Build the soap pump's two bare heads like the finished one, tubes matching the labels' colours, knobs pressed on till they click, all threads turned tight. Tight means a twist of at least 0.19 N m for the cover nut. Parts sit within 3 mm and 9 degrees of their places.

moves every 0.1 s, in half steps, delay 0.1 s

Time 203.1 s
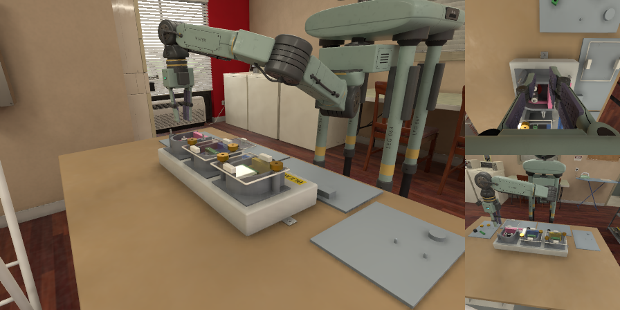C520 R455543468500600500586500552024e530503422

R464540596501532502500
R465550592502530500500
R466554588500530500500
R469554585500530502500
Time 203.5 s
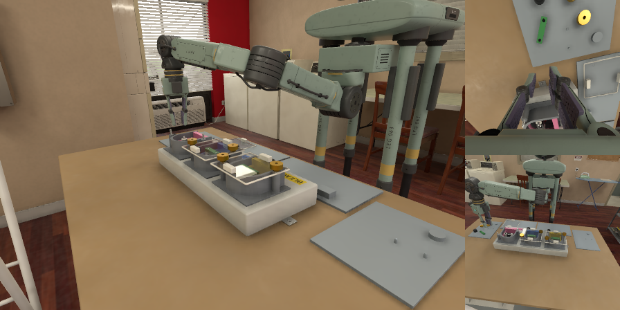C520 R446555491500600499596500527024e518508435

R469552583501530502500
R476540564501524502500
R483528545502516500500
R490514522
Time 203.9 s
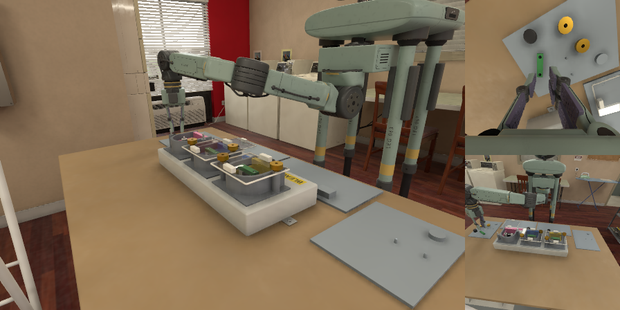C520 R442562503500600500599500513024e510514445

R496504507500502502500
hold
hold
R497524495
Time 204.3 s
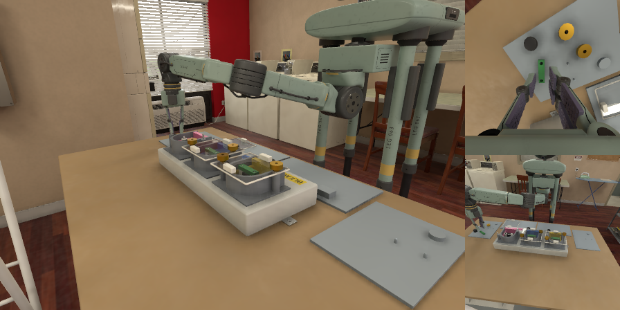C520 R441563504499600500599501512024e510514446

R496546493502498499500
R497552495
R499540498
R500522500
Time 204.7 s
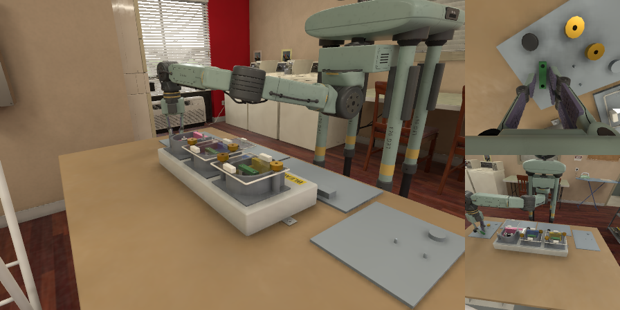C520 R441573503500600501599500513024e510519444

hold
hold
R500500500500500500484
hold
hold
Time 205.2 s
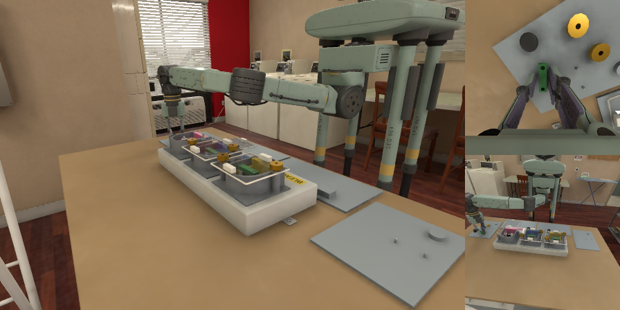C520 R441573503500600501599500513017e510519444

hold
hold
hold
hold
